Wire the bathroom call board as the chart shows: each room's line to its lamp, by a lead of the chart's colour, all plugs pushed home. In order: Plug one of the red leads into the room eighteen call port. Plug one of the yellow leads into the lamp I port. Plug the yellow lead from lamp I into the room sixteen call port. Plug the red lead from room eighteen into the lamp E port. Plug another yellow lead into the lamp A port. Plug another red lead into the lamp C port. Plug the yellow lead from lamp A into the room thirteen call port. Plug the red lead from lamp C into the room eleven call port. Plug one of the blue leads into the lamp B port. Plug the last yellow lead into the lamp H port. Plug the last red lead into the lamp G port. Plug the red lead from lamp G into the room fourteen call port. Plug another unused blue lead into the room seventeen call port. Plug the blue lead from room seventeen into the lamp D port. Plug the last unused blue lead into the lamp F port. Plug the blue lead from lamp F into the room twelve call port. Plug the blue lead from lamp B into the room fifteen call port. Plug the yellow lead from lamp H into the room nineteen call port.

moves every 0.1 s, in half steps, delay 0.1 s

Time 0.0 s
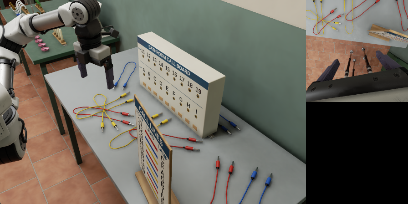C535 R449616447499600500580500440110e371591475

hold
R500494500
R500480500e500482500
R500464500e500464500
R500452500e500452500
R500452500e500452500
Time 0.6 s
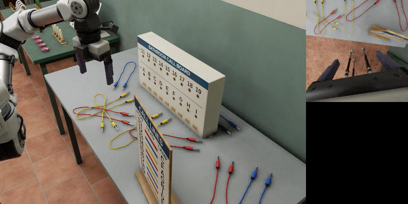C535 R449610447499600500580500440110e371588475

R500456500e500454500
R500472500e499468502
hold
hold
hold
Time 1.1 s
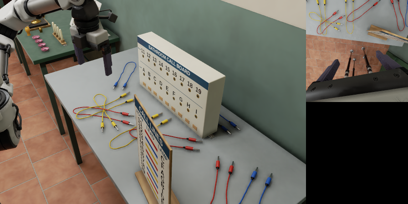C535 R449603447499600500580501440110e371579475

hold
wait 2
R502500497498500499500
R503504490494498498500
R506508479487496498500e496504502
R507512468480496497500e492504501
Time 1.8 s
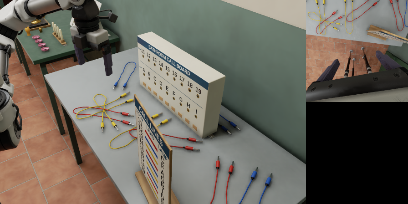C535 R449604446500600497581498441110e371579475

R511512456471492496500e492506501
R513512442464488495500e489512504
R516510432456484495500e486514505
R519502422448482493500e484516505
R522490417438476496500e481520506
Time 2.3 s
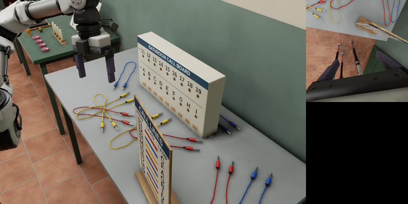C535 R452607432506595469585479452110e368582476

R528476413431470498500e480522507
R531462416425464504500e480526507
R538444423418458509500e477528508
R546428439412452514500e475530506
R554416461406446519500e471532506
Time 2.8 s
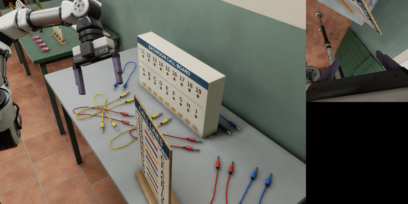C535 R460598412521560423594465499110e363587478

R563410490402442527500e469534504
R570412523398440536500e469536504
R578424556396440542500e472536504
R581444588392438547500e469536502
R581476616392438554500e467538500
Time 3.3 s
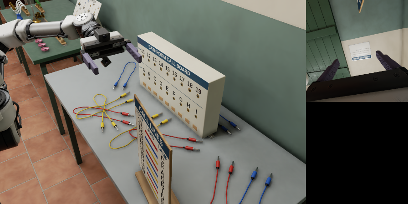C535 R477577415557499418581519556110e356595478

R575512634392440561500e470538500
R563550642392442564500e468538499
R547588640394444568500
R528624629397448570500
R507650608402452571500e469534494
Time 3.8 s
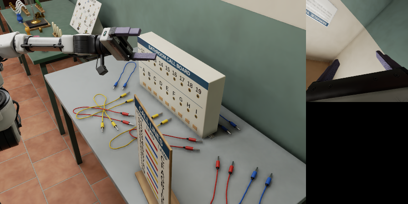C535 R493587448594487468522594527110e348604478

R486666585406456572500e473528492
R466672562409460572500e470522490
R448668546413460570500e471518488
R433654542418460566500e469508484
R423632540423458560500
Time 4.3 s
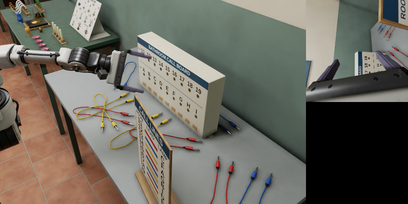C535 R487628466594534497469579448110e341610475

R417610538429456552500
R416588535436456545500
R420570530444460538500e471482476
R430554523452464534500
R441542516461470526500
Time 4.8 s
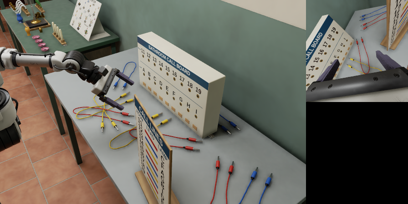C535 R466652474574567497476522406110e333607469

R454530511470476520500
R467520508479484514500
R482510504488492509500
hold
hold
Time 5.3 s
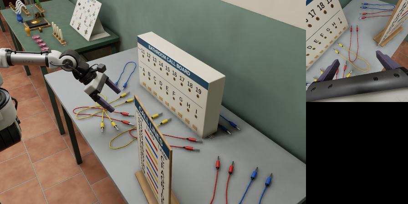C535 R458658476565575493489500401110e330606467

hold
B501501499
B502504498
B505509495
B507515492
B510520489
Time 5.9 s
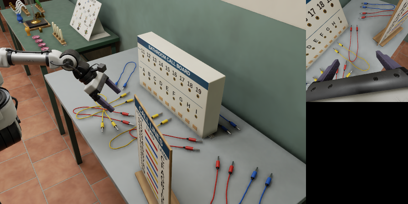C535 R458658477565576492488500401110e330606469

B512524487
B515528485
B517532483
B519535481
B520538480
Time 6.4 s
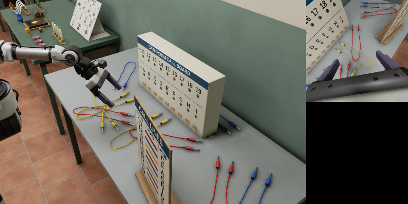C535 R458658485565576489483500401110e330606486

B522541478
B523543477
B524544476
B524545475
B525546474
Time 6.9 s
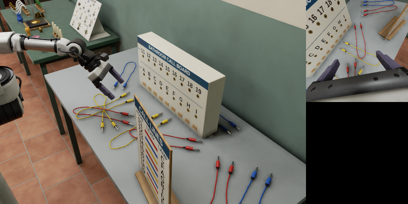C535 R458658499564575484475500403110e331606510

B525547474
B525547475
B524545476
B523543477
B522541478
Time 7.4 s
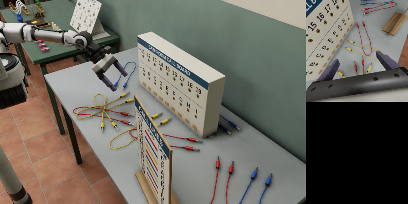C535 R460658513562575478467500406110e335606535

B521539479
B519537480
B517533482
B515529484
B513525486
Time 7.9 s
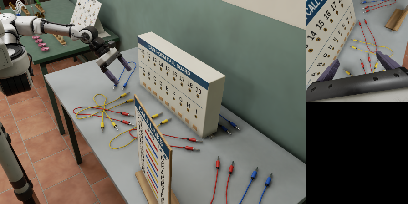C535 R463658524560575474460500408110e339606554

B511521488
B509516491
B506511494
B503507497
hold
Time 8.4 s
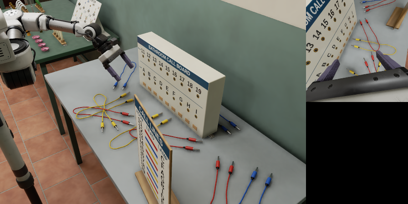C535 R464658529559575472457500410110e341606562

hold
hold
hold
hold
hold
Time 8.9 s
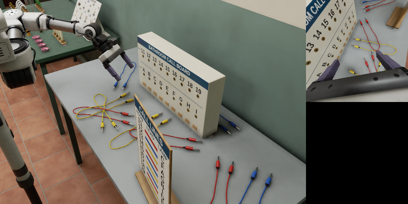C535 R464658529559575472457500410110e341606562

E507499
E527495
E552490
E567486
E560488
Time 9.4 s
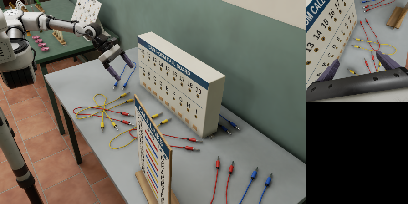C535 R464658529559575472457500410110e341606562

hold
hold
hold
hold
hold
hold
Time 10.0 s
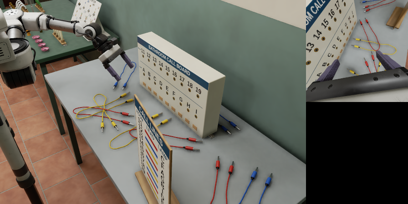C535 R464658529559575472457500410110e341606562

hold
R518508488500500500460
R539516475501500503460
R563528458502500504460e590472518
R579534448504498505460
R589538440504498505460
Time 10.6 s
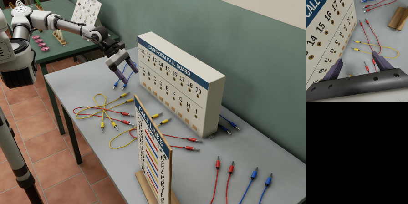C535 R475663521557577473457500410075e357602565

R594538436502498504460e640482504
R596540434502496504472
R595540432504496505500
R595540432504496505500e637510477
R595542432502494504500e633518468
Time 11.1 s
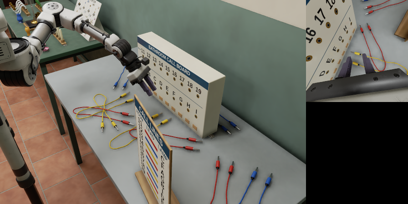C535 R499673505554580476459500409032e392601563

R592544432502492504500e626524460
R591546431502492504500e622530453
R589548430502492504500e614534447
R588552432502492504500e609540439
R585554432502490501500e600544435
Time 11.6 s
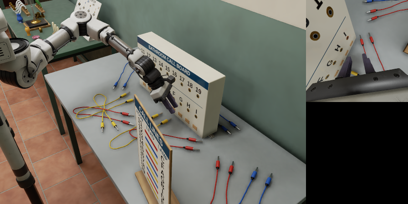C535 R522685487552583480465500406032e422609551

R580558436502490501500e590546433
R564562449502492501500e573546439
R547564467501494503500e553544451
R528556483
R515544493500498500500
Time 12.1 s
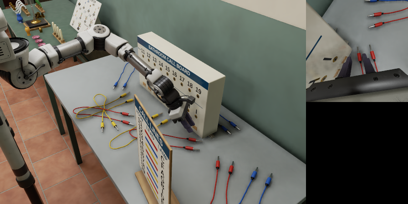C535 R536700476551584484470500405032e439620537

R507522497
R503510499
hold
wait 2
R498502499
R497506501
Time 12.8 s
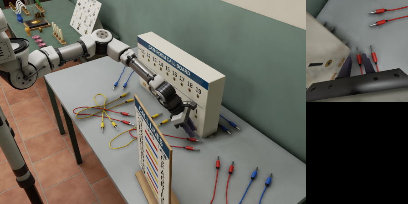C535 R537703476552584484471500404032e440622537

R496510499500502500500
R496512499
R497512498
R497512498498502499500
R498512499
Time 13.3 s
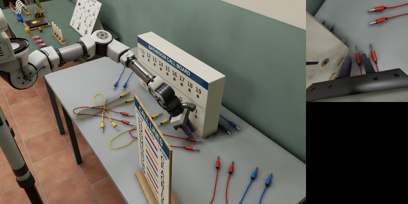C535 R536706475552584484470500405032e439624537

R498512499
R500512500
R500512500
R500512500
R500512500
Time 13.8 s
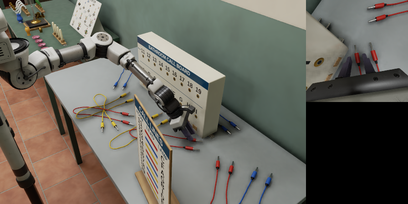C535 R536709475552584483469499405032e439626537

R500512500
R500512500e502502497
R500512500e502502497
R500512500e502502497
R500514500
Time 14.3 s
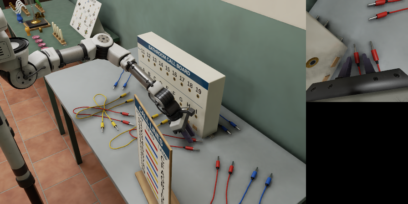C535 R536712475552584482469499405032e440628536

R502512501
R500512500
R500500500
hold
hold
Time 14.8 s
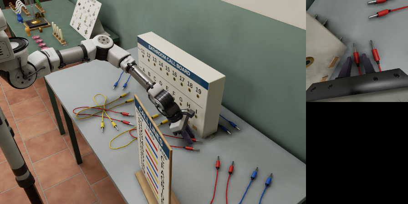C535 R536713475552584483469499405032e440628536

hold
hold
hold
R500500500500500500468
hold
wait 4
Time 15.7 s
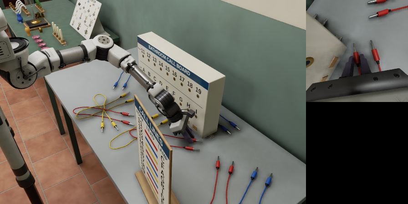C535 R536713475552584483469499405015e440628536

hold
hold
hold
R500478500503500499500
R496450499503498499500
R484418499501492498500e490446515
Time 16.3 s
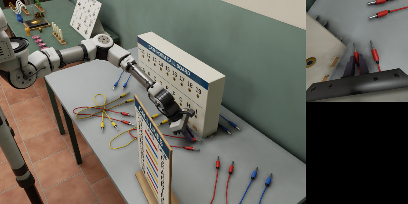C535 R536711475552584483469500405014e440628536

R470402499500482500500e482432519
R458392508500466500500e482428516
R452394518501452503500e478428514
R453394531499442502500e480428508
R455400537500438500500e482430502
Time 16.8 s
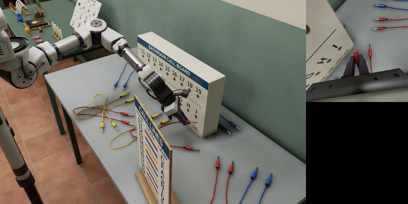C535 R526683478554584500500500400014e434608541

R459404542500436500500e485436497
R460412541500438500500e490440490
R469426539500444500500e493450488
R481446535501452498500e497462486
R502474533501468498500
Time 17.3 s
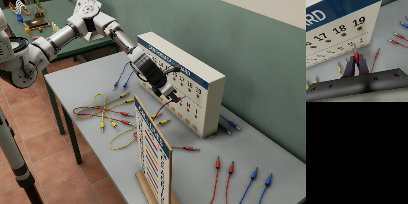C535 R517664487549584525544500410014e431596540

R516498526
R518506517500496500500
hold
hold
hold
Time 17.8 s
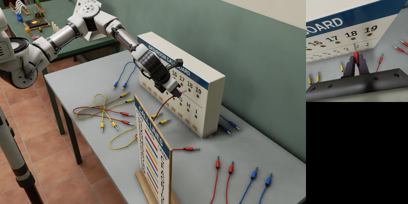C535 R520663492547583530553500415014e432595539

hold
R503504502497500505500
R507508505494500508500
R512506508
R517502511498500503500
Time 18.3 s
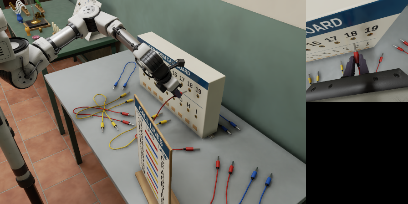C535 R521664493544585528553500415014e433597539

R520500514
R520500514
R518500512
R521500512e506500495
R519502511e507498493
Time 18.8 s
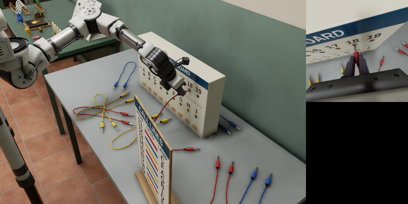C535 R526664496543586527554500416014e434598538

R518502510
R518502510501500498500
R518502510
R521500512
R524500514
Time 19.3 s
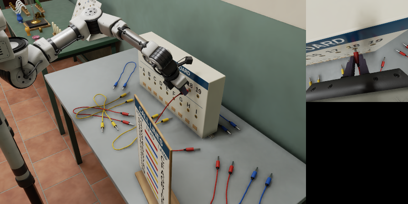C535 R527664497542586528554501416014e435598537

R526500515
R528500516
R523500513
hold
R512498508
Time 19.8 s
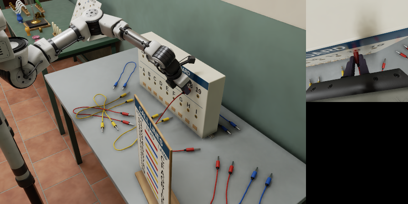C535 R530664498542587528554501416014e435599537

R505500503
hold
hold
R505498503
hold
hold
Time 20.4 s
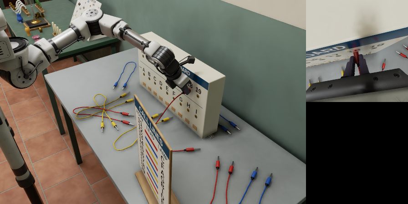C535 R530664498543586528554500416014e435599538

R500500500500500500500
hold
hold
hold
R500502500500500500518
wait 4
R500498500
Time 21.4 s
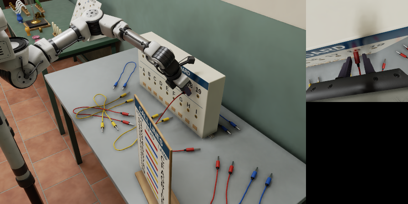C535 R530664498543586528554500416032e435600538

R495490497
R482474490
R460460485500500500477
R432456485501498498500
R415478490501494498500e460490533
